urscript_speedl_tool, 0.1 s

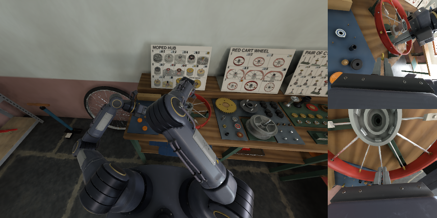R 61 598 428, -25 96 -12, 44 0 -90, 2. L -72 582 410, 77 63 7, 57 -65 -50, 8. Base. Head 5 52. Camera 679, 0 79 61, 100 0 0

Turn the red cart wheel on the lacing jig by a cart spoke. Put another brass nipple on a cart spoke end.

speedl(in_tool([-0.004, -0.008, -0.004, 0.03, -0.04, 0.12]), a=5) # right
rq_move(255) # right
speedl(in_tool([-0.051, 0.058, 0.098, 0.11, 0.06, 1.35]), a=5) # left
rq_move(254) # left
set_base([0.000, 0.000, 0.00])
set_head([0.00, 0.00])
